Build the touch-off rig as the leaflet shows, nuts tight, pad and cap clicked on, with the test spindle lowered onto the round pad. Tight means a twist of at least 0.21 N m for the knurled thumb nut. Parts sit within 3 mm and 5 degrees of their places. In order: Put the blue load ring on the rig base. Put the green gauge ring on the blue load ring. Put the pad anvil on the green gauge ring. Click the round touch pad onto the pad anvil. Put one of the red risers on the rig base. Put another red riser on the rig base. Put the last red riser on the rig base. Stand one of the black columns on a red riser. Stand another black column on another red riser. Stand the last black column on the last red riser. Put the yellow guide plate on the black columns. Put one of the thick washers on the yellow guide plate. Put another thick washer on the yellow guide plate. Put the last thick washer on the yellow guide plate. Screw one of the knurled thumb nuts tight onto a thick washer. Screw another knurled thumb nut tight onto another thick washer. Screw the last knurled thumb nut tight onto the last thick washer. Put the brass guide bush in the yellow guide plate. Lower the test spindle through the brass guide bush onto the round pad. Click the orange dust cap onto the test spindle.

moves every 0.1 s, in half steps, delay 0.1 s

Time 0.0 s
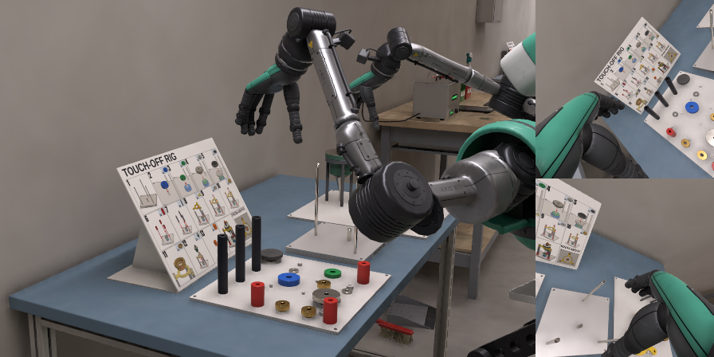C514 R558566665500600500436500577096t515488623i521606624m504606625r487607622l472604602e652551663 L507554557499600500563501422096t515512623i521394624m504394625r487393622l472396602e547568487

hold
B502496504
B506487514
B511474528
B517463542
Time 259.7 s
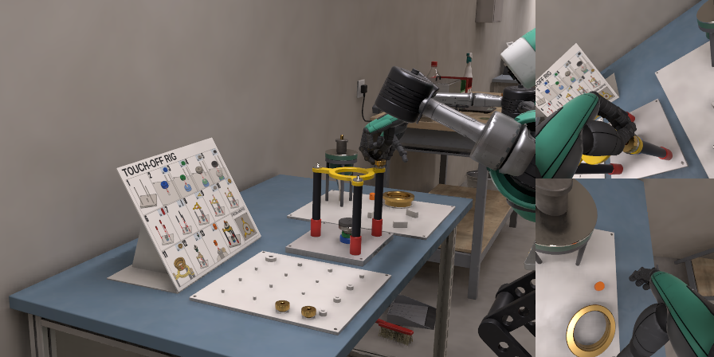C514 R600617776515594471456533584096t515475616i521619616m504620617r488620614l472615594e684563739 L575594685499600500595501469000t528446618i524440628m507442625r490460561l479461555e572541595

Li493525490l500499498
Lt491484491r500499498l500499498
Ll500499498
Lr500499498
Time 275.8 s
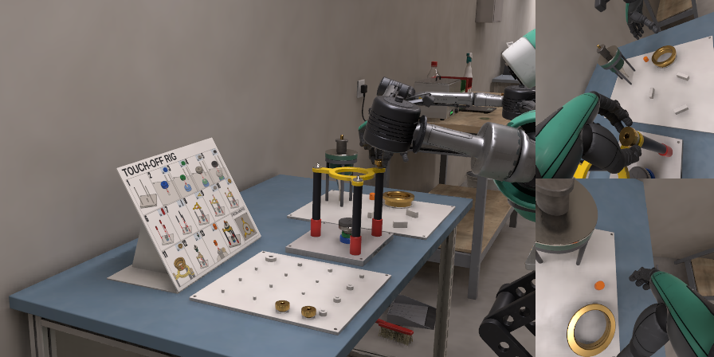C514 R600617776515595471456533584096t515475616i521619616m504620617r488620614l472615594e684563739 L576594684499600500519500402032t519478624i523430626m506433625r490458556l478459551e563554577

Lt497501500r500501504l501501504
L499494499t498499500r500503505
L499472499500498500500r500502504l500501504
L496450493l500501504
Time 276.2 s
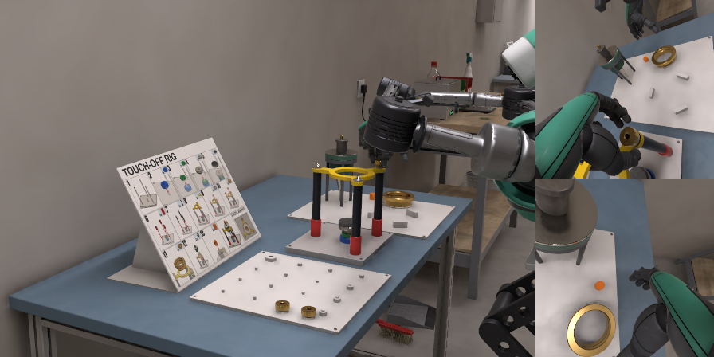C514 R600617776515594471456533584096t515475616i521619616m504620617r488620614l472615594e684563739 L576593684500600500519500402041t516481624i523425626m506426625r490460562l479460556e563553577

L479456460499492501500t499500500
L458478424500488500500r500499501e498494425
L448496401500486500500r500499501
L445500398500486500500r500499501
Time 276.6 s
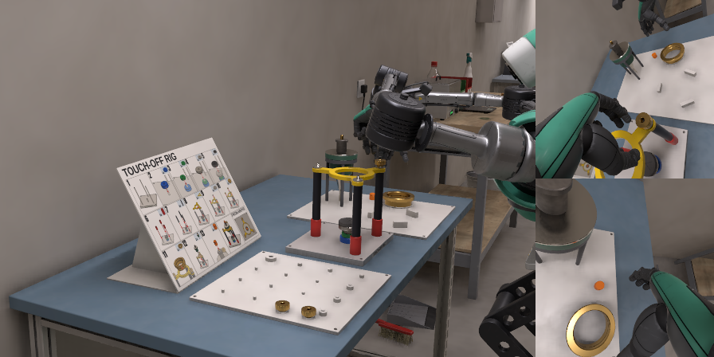C514 R601617776515594471456533584096t515475616i521619616m504620617r488620614l472615594e684563739 L571587674499600500525501403041t515481624i523425626m506426625r490461565l478461559e563551569

L446502399499486499500
L446506402499486499500r500500501
L448514404497486500500e523518410
L448520404497486500500e528518416
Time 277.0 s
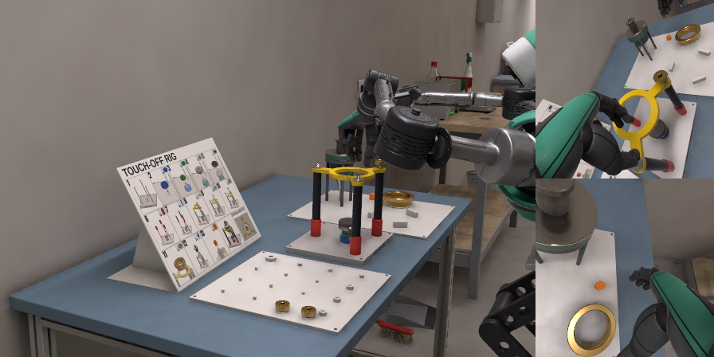C514 R600617776515594471456533584096t515475616i521619616m504620617r488620614l472615594e684563739 L560587656499600501534501406041t515481624i523425626m506426625r490460566l478461559e565555549

L448528404500486500500e534526416
L449536405500486500500e538528421
L450542409499486499500
L452544411497486500500
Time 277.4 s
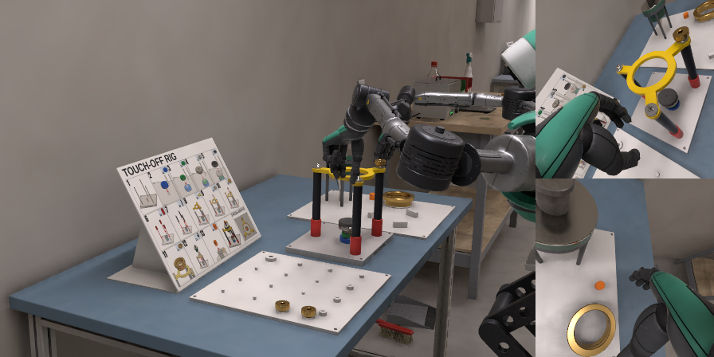C514 R600617776515594471456533584096t515475616i521619616m504620617r488620614l472615594e684564739 L548594634499600501545501411041t515481624i523425626m506426625r490460566l478461559e571560531

L452548411499486501500
L452548411500486500500
L452548411500486500500
L452548411500486500500
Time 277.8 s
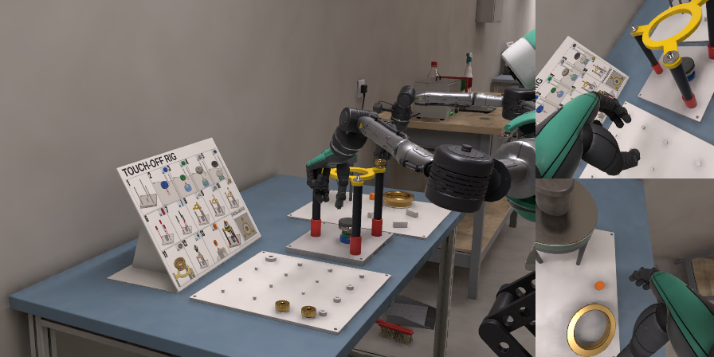C514 R600617776515594471456533584096t515475616i521619616m504620617r488620614l472615594e684563739 L539603618499600501553501415041t515481624i523425626m506426625r490460566l478461559e581566518

L450548412499486501500
L450548412497486500500
L452548411499486499500
L452548411500486500500
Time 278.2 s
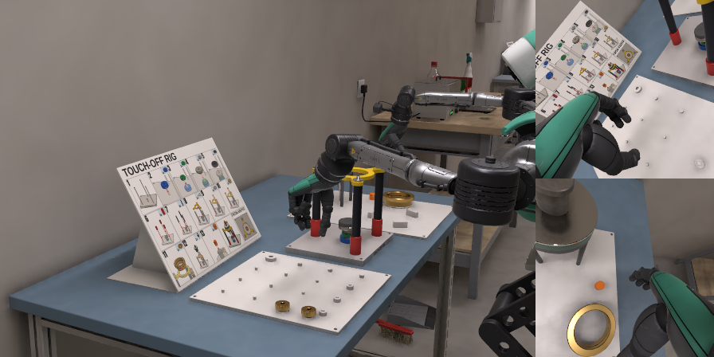C514 R600617776515594471456533584096t515475616i521619616m504620617r488620614l472615594e684563739 L527614597500600500562500421041t515481624i523425626m506426625r490460566l478461559e589569510

L450548409501486501500
L452548411500486500500
L456544418499488501500
L460540428499490501500
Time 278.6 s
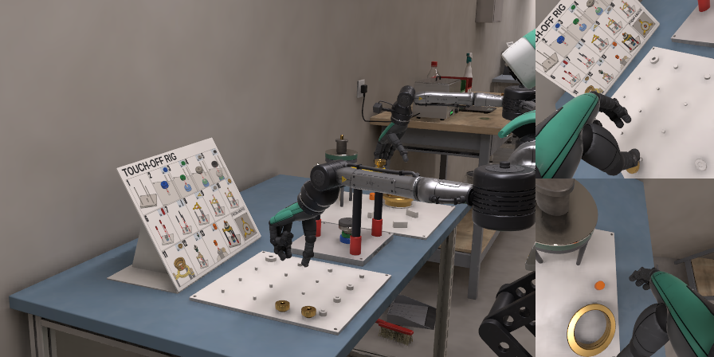C514 R600617776515595471456533584096t515475616i521619616m504620617r488620614l472615594e684563739 L516624579500600501569501428041t515481624i523425626m506426625r490460566l478461559e595570506

L471528445499492501500
L481518465500494500500
L492506486
L499502496
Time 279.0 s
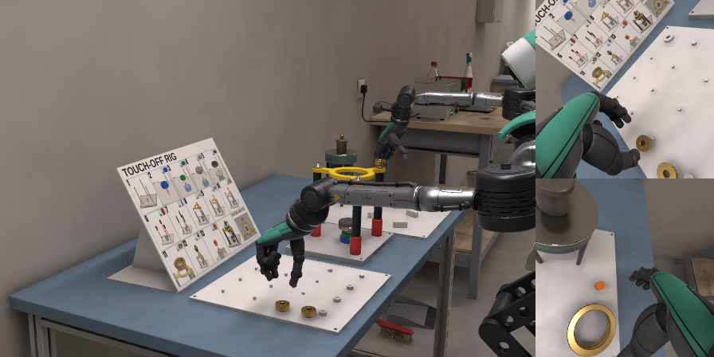C514 R600617776515595471456533584096t515475616i521619616m504620617r488620614l472615594e684563739 L511629570500600501573501431041t515481624i523425626m506426625r490460566l478461559e596571505

hold
hold
L501520499t500498500i500502500m500501500
L503542500500498500500t501491499i500505499m500504499r500499498l501500499
L503552500t500497500i500502500m500501500r500499500l501500500
